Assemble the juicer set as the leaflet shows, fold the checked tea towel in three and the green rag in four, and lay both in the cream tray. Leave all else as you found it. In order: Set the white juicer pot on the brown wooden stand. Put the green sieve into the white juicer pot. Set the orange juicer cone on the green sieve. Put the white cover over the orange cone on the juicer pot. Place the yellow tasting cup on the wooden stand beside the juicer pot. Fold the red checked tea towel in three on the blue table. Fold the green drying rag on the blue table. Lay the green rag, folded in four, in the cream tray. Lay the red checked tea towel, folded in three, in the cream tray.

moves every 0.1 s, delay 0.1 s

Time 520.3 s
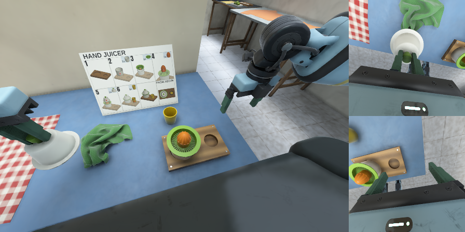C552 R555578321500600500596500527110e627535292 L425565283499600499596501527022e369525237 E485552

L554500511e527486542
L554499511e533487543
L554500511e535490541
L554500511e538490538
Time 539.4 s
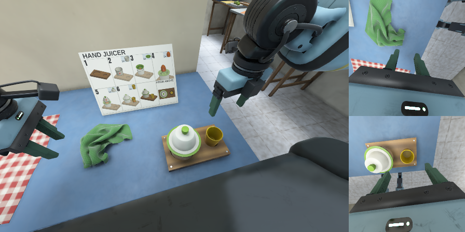C552 R538568310500600500595500533092e614527302 L427570280500600500527500404040e367533235 E485552

R500499500500518500500
R500499500500518500500
R500499500500518500500
R500500500500518500500
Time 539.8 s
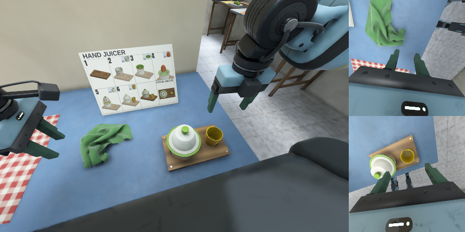C552 R538567310500600500600500505092e614527302 L427571280500600500527500404040e367533235 E485552

R499500501500518500500
R499500501500518500500
R500500501500518500500e502495498
R500500500500518500500
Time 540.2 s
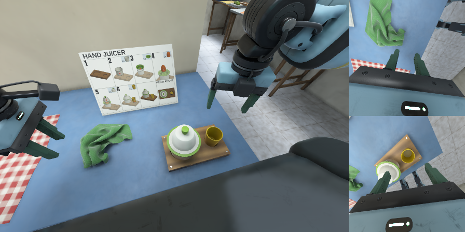C552 R538568310500600500597500477092e614526301 L427571280500600500527500404040e367533235 E485552

R500499500501518500500 L500500500
R500500500500518500500
R499500501500518500500
R499500501500518500500
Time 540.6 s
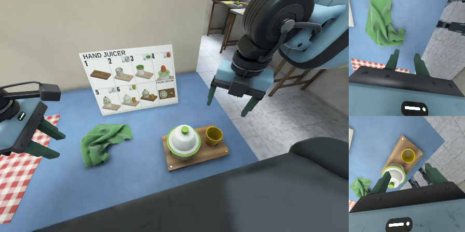C552 R538568310500600500587500451092e614525301 L427571280500600500527500404040e366533235 E485552

R500500500500518500500
R500500500500518501500
R500500501500518501500
R500500501500518500500e499496499
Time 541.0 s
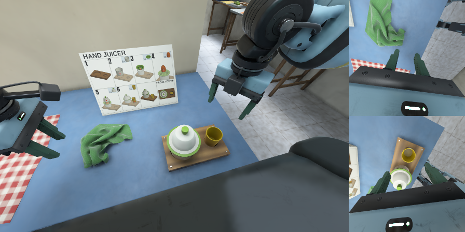C552 R538568311499600500570500429092e614525301 L427571280500600500527500404040e366533235 E485552

R499500500500518500500
R499500500500518500500
R500501501500518500500
R500501501500518500500
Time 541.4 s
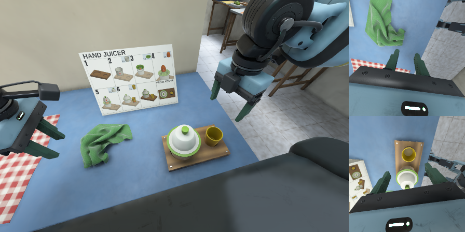C552 R538568311500600500548500412092e614524301 L427571280500600500527500404040e367533235 E485552

R500500500500517500500
R500500500500513500500
R500500500500509500500e499496499
R500500500500505500500
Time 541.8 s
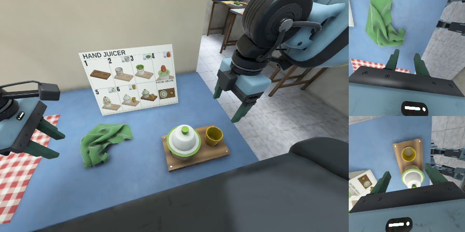C552 R538568311500600500528500404092e614523301 L427571280500600500527500404040e367533235 E485552

hold
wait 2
B500501500
B500503500
B500506500
